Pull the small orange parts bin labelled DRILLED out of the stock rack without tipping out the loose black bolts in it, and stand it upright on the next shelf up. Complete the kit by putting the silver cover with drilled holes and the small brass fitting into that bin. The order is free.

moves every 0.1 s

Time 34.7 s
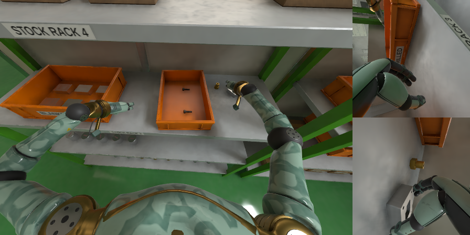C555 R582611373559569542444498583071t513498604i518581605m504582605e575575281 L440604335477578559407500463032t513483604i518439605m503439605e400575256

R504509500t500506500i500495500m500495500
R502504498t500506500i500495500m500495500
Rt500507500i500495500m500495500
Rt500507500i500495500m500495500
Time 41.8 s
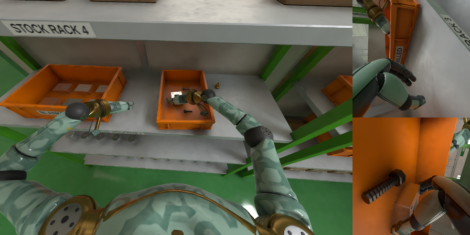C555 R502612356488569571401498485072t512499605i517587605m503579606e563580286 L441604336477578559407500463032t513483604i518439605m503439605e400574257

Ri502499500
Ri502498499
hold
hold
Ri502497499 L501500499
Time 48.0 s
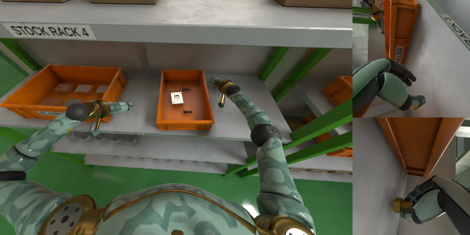C555 R558607382544564563429482568010t512526604i517549606m504547605e567576285 L440605335477578559407500463032t513483604i518439605m503439605e400574256

R493478484t502510497m500497499e514495495
R494481486t502512497i500490497
R496486490t502513496i499490496
Rt502514496i499489496 L501500499
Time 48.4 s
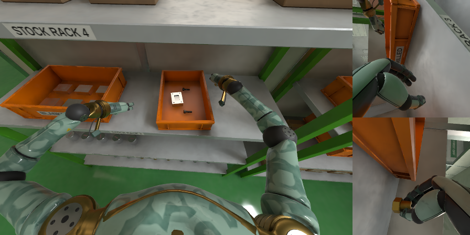C555 R556599378544563564429481568009t512526604i518549606m504547605e572574283 L440605335477577559407500463032t513483604i518439605m503439605e400574256

R500499497
hold
hold
R498493493
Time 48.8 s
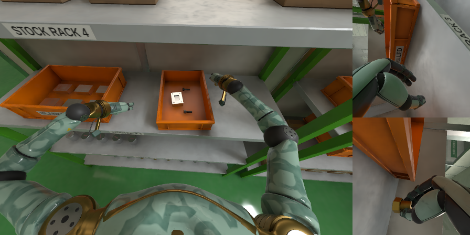C555 R556599378544564563429481568009t512527604i518549606m504547605e572574283 L440605335477578559407500463032t513483604i518439605m503439605e400574256

R494485488
R491477483
R487473481500501500500
R478477486500507500500
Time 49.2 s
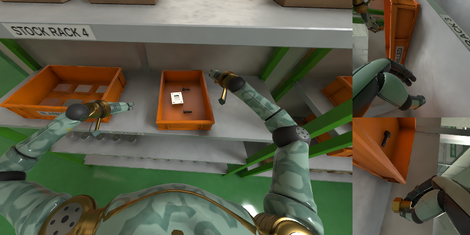C555 R551590372544563563429481568009t512527604i518549606m504547605e576569281 L440605335477577559407500463032t513483604i518439605m503439605e400574256

R469485494500512500500
R466492497500515500500
R467496495500517500500
R470498489500518500500
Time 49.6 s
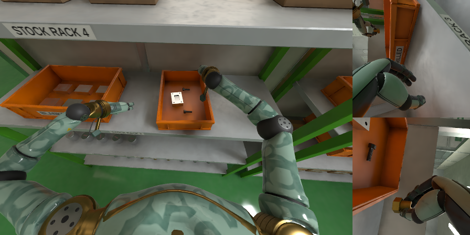C555 R538586370557563552446481582009t512527604i518549606m504547605e562565287 L440605335477578559407500463032t513483604i518439605m503439605e400575256

R474499483500518500500e459492506
R479498477500517500500e464487502
R483500474500515500500e469488500
R489512479500511500500e477496500
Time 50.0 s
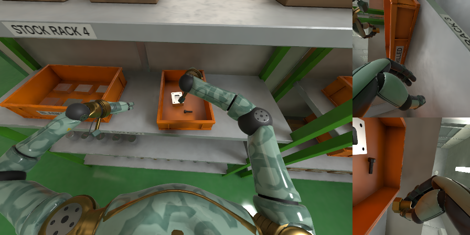C555 R528585362569563536469481593009t512527604i518549606m504547605e549560288 L441604335477578559407500463032t513483604i518439605m503439605e400574257

R494525487500507500500e485505500
R499530494
R501529497
R501525498
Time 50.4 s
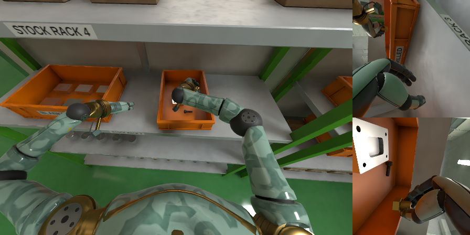C555 R526597359571563531475481595009t512527604i518549606m504547605e545563288 L441605335477578559407500463032t513483604i518439605m503439605e400575257

R501521498e492508501
R501519497
R501517497
R501516498
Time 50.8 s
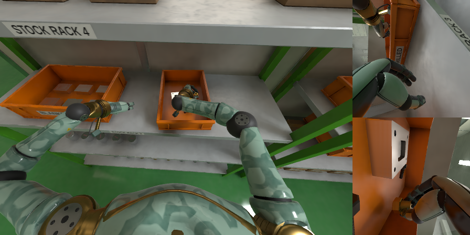C555 R526605359571563532474481595009t512527604i518549606m504547605e544566289 L441604335477578559407500463032t513483604i518439605m503439605e400574257

R502513498t502510497i499491497m500498499
R502507498t500503499i500497499m500499500
Rt500499500i500501500m500501500
Rt501498500i500502500m500502500
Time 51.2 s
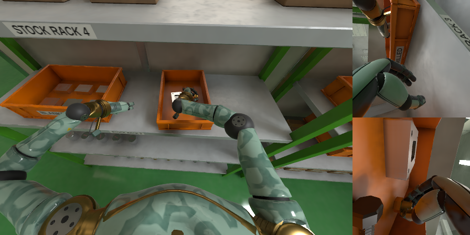C555 R526609359571563532475481595011t512526604i518550606m504548606e543568289 L441604336477577559407500463032t513483604i518439605m503439605e400575257

Rt501497500i500503500m500503499
R501501498t501496500i500504500m500504500
Rt501490500i500512499m500511500
Rt502490500i500512499m500509500
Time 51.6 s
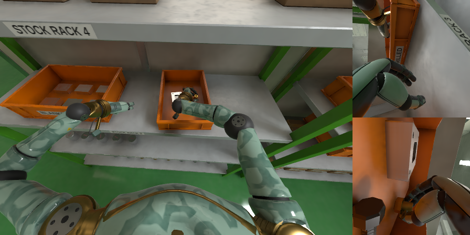C555 R526609359571563531474481595021t512521604i518555606m503554605e544568289 L441604336477578559407500463032t513483604i518439605m503439605e400575257

Ri500506499
Rt500501500
Ri500498500m500501500
Rt500504500
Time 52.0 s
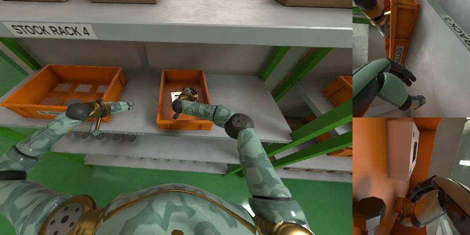C555 R526609359571563531474481595032t513516604i518561605m503560605e544568289 L441604335477578559407500463032t513483604i518439605m503439605e400574257

Rt500502500
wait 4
R503499498
hold
hold
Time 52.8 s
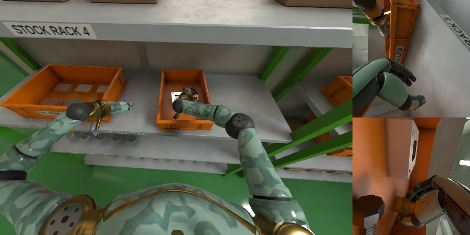C555 R526609359571563531474481595030t513518604i518561605m503560605e544568289 L441604335477578559407500463032t513483604i518439605m503439605e400575257

hold
R501490498t500499500i500501500m500502500
R501480498t500496500i500504500m500504500
R501470497m500504500
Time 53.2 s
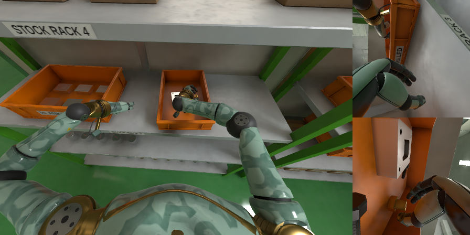C555 R526605359571563532474481595032t513517604i518562605m503562605e544565289 L441604335477578559407500463032t513483604i518439605m503439605e400574257

R502464497t500496500i500504500m500504500
R502460497500499500500m500502500
R501460494499497501500t500496500i500503500m500504500
R500467485497489502500t500493500i500506500m500506500
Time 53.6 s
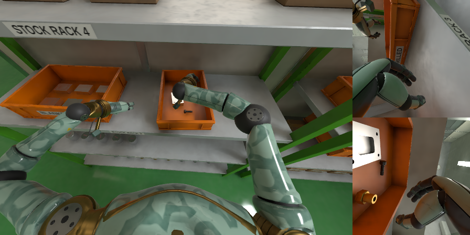C555 R526588358570564533472482594040t513513604i518566605m503566605e546555287 L441604335477578559407500463032t513483604i518439605m503439605e400574257

R499473474495481504500t500496500i500503500m500503500
R502471462494475505500t500490500i500510500m500510500e549481484
R504468452493473505500t500497500i500503500m500503500e553485478
R507466447493474504500t500490500i500510500m500510500e548488473
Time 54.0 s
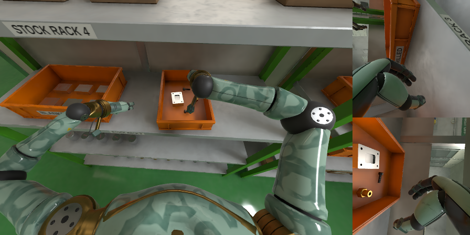C555 R525575343551571548442487580057t513505605i518574605m503574605e567546279 L441604335477578559407500463032t513483604i518439605m503439605e400575257

R508467447494476504500t500493500
R507472453494480504500
R507478461495485503500m500502500
R505484472496490502500
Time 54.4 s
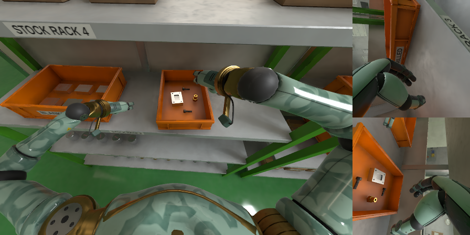C555 R527564326532577556422488562070t512498605i518581605m503581605e582543267 L440604336477577559407500463032t513483604i518439605m503439605e400575257

R504490482497494501500
R503496491498497500500
hold
hold
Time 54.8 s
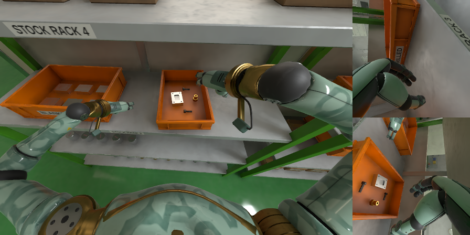C555 R528560319527579556417489555071t512498605i518581605m503581605e585543264 L440604336477578559407500463032t513483604i518439605m503439605e400575257

R501500498
hold
hold
hold
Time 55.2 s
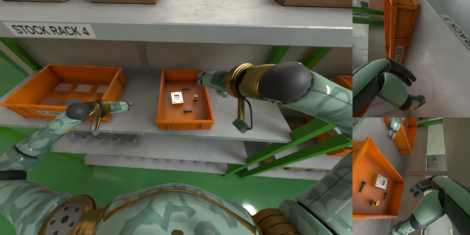C555 R528560319527579555417489555071t512498605i518581605m503581605e585543264 L440604336477577559407500463032t513483604i518439605m503439605e400575257

hold
hold
hold
hold
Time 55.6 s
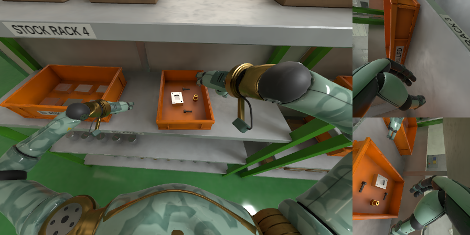C555 R528560319527579555417489555071t512498605i518581605m503581605e585543264 L440604336477578559407500463032t513483604i518439605m503439605e400575257

hold
hold
hold
hold
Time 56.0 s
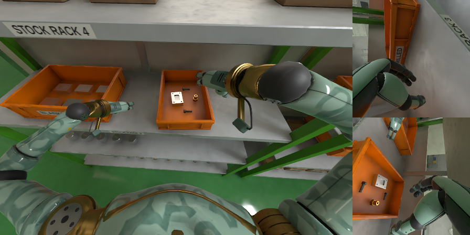C555 R528560319527579555417489555071t512498605i518581605m503581605e585543264 L440604336477578559407500463032t513483604i518439605m503439605e400575257

done
